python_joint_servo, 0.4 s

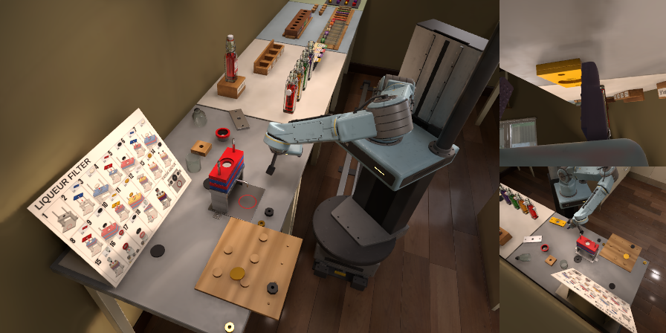R joints -40 68 -64 112 20 60 73, 466 -100 888, -36 -43 -83, 78 -63 -1, 67. Torso joints 559. Base. Camera 1024 636 1689, -37 -62 -69, -87 50 1
arm.servo_j([-0.694, 1.188, -1.117, 1.956, 0.343, 1.056, 1.271])
arm.gripper.move(0.067)
torso.move(0.559)
base.move(0.000, 0.000, 0.000)

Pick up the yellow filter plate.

arm.servo_j([-0.698, 1.201, -1.120, 1.963, 0.361, 1.044, 1.289])
